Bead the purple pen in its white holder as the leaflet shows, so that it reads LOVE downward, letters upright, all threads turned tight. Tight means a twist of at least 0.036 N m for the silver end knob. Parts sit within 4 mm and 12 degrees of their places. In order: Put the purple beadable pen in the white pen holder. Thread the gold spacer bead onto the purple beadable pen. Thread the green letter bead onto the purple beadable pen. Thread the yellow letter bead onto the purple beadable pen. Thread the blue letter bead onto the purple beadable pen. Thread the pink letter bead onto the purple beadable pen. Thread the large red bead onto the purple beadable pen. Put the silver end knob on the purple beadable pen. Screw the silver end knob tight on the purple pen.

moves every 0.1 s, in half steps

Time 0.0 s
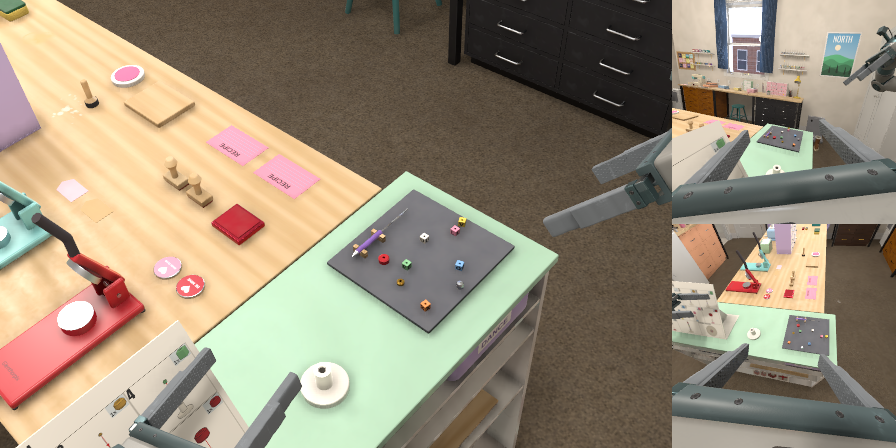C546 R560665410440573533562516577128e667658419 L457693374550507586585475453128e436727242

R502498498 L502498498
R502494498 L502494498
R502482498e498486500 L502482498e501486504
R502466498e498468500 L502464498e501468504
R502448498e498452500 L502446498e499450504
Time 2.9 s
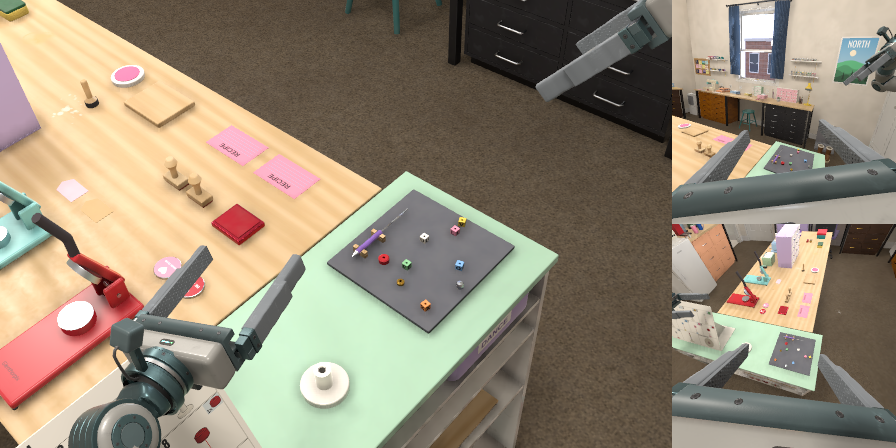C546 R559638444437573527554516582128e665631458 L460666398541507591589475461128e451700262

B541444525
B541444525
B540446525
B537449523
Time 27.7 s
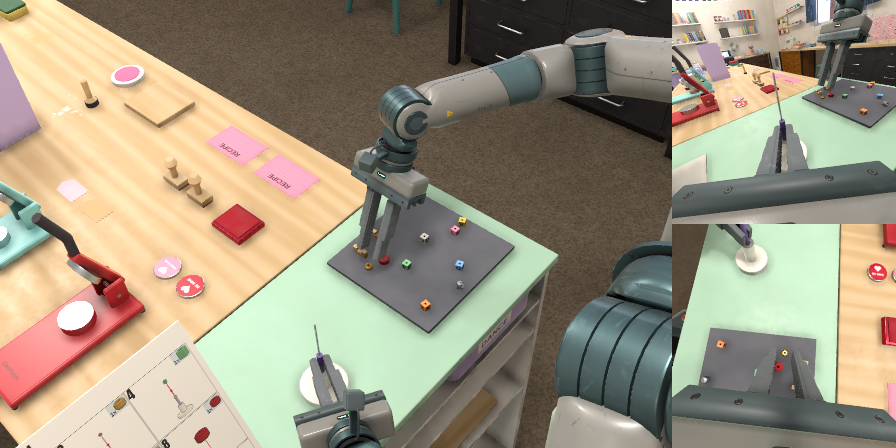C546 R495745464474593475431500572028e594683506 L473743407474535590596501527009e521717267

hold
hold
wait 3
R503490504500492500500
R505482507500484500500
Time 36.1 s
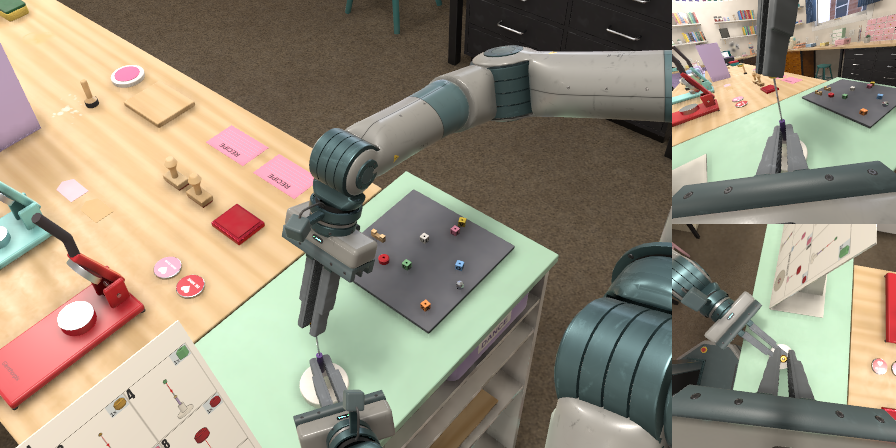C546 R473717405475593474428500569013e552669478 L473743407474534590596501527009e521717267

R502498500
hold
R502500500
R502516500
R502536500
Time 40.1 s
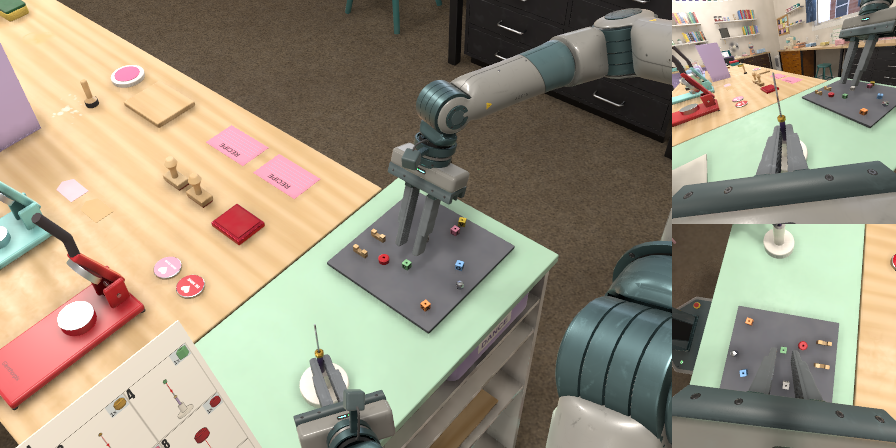C546 R512745465477594475427500568027e607679513 L473743407474535590596501527009e521717267

hold
hold
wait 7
R497514494
R493528491
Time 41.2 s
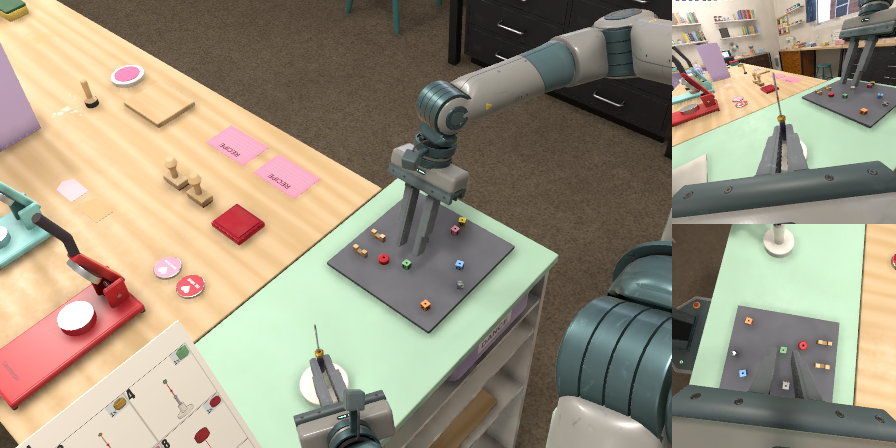C546 R512746465477594475427500568027e607679513 L473743407474535590596501527009e521717267

R490542487
R490544487
R492538489
R495528491
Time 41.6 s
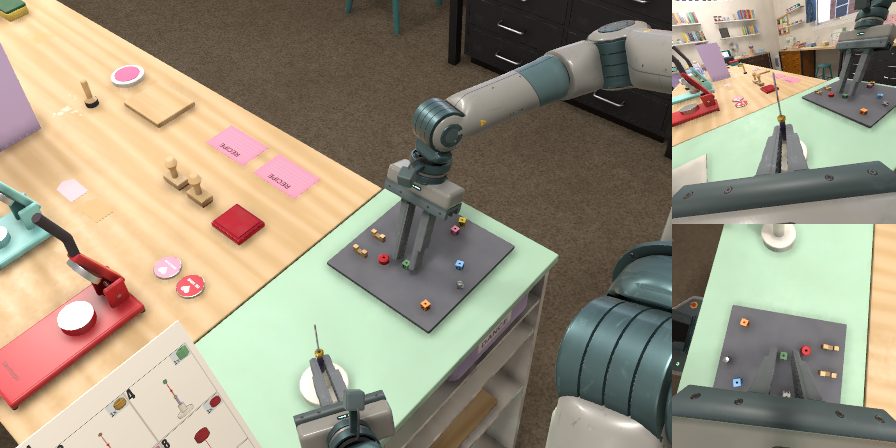C546 R510753463477594475427500568027e605683510 L473743407474535590596501527009e521717267

hold
R500506498502500500473
hold
hold
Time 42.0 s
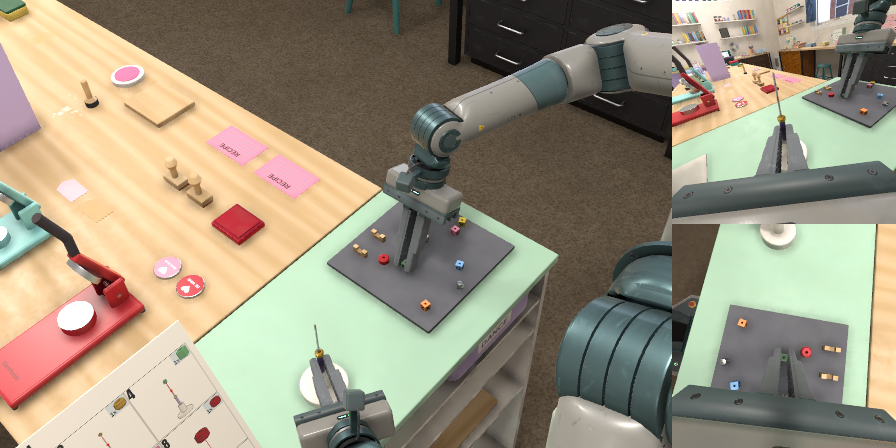C546 R510754463477594476427500568012e604684509 L473743407474535590596501527009e521717267

hold
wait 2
R502480498
R499458492
R486430476
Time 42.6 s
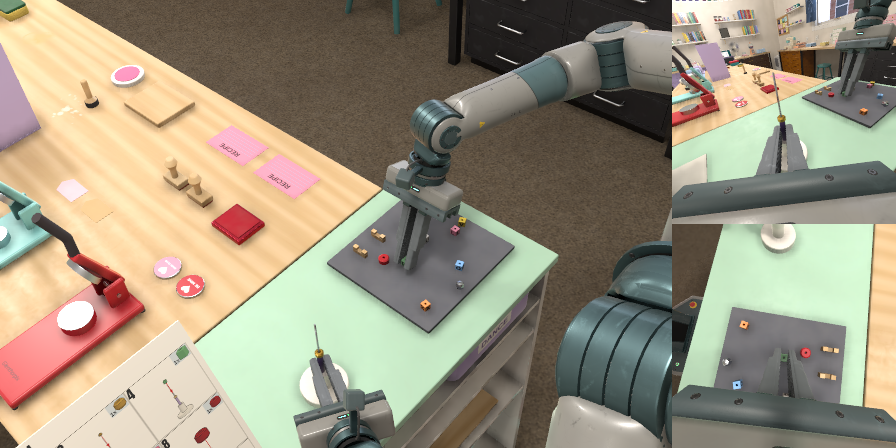C546 R510751462477594476427500568013e604683510 L473743407474535590596501527009e521717267

R473410453
R457396427
R447386409
R441384397500502498500
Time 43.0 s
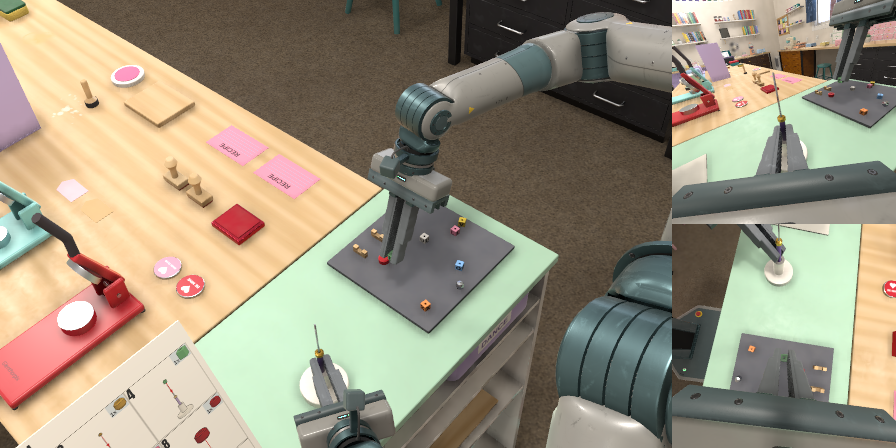C546 R502734451477594476427499568013e594677509 L473743407474535590596501527009e521717267

R439384394
R438388392
R436394388
R431414380
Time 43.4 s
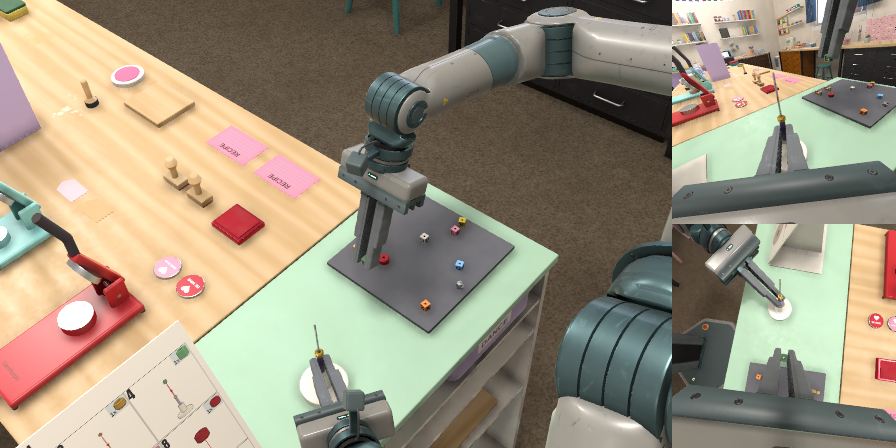C546 R492717434478595476428500569013e575669502 L473743407474534590596501527009e521717267

R426436373
R426464377498502502500
R432486386
R442502405
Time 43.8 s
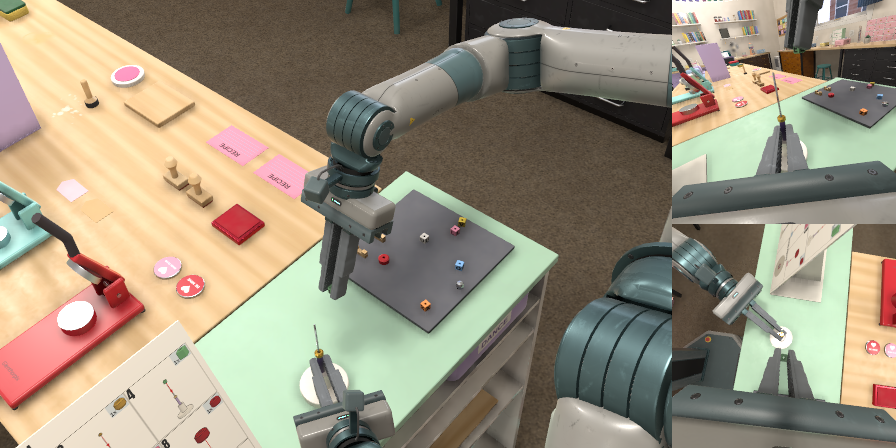C546 R479711414478594476428501569013e558664488 L473743407474534590596501527009e521717267

R455508424
R466508446500500502500
R479508465
R490506483
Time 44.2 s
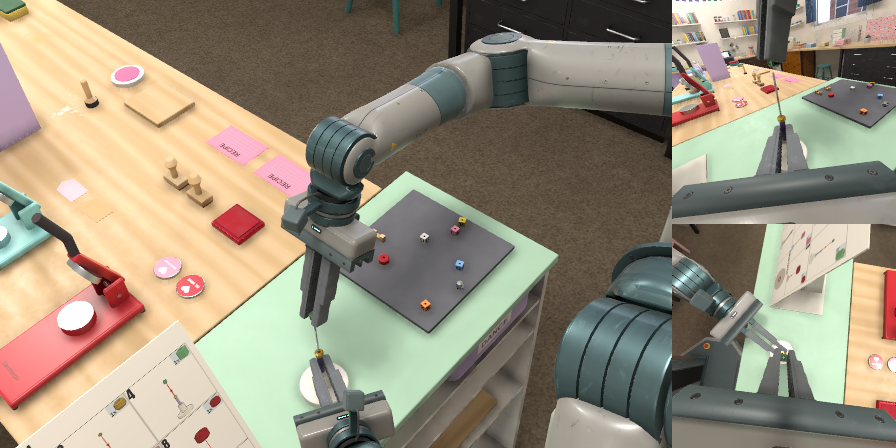C546 R473713405477594476428500569013e550664479 L473743407474534590596501527009e521717267

hold
hold
R502498500
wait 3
R502500500
